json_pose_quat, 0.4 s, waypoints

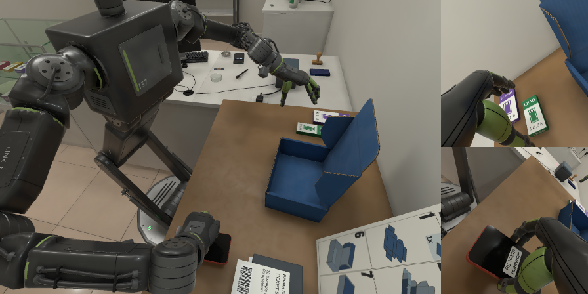R 399 -284 67, -1 2 -100, -30 95 2, 64, tips 14 6 125, 24 85 125, 6 85 125, -10 43 56, -22 41 51. L 484 269 149, 24 4 -97, -94 -23 -25, 94, tips 15 8 124, 21 -101 126, 4 -101 125, -12 -102 122, -28 -101 104. Base. Camera 570 -425 609, -36 59 -72, 88 47 -6
{"right": {"position": [0.399, -0.284, 0.067], "rotation": [0.001, 0.154, -0.988, -0.010], "gripper": 0.064, "thumb": [0.014, 0.006, 0.125], "index": [0.024, 0.085, 0.125], "middle": [0.006, 0.085, 0.125], "ring": [-0.010, 0.043, 0.056], "little": [-0.022, 0.041, 0.051]}, "left": {"position": [0.484, 0.269, 0.149], "rotation": [0.092, -0.779, 0.614, -0.084], "gripper": 0.094, "thumb": [0.015, 0.008, 0.124], "index": [0.021, -0.101, 0.126], "middle": [0.004, -0.101, 0.125], "ring": [-0.012, -0.102, 0.122], "little": [-0.028, -0.101, 0.104]}, "base": [0.000, 0.000, 0.000]}

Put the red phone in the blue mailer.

{"right": {"position": [0.414, -0.215, 0.092], "rotation": [-0.002, -0.068, -0.998, -0.009], "gripper": 0.049, "thumb": [0.018, 0.049, 0.115], "index": [0.022, 0.065, 0.123], "middle": [0.005, 0.062, 0.120], "ring": [-0.010, 0.043, 0.055]}, "left": {"position": [0.512, 0.302, 0.130], "rotation": [0.080, -0.885, 0.450, -0.089], "thumb": [0.015, 0.008, 0.125], "little": [-0.027, -0.101, 0.104]}}
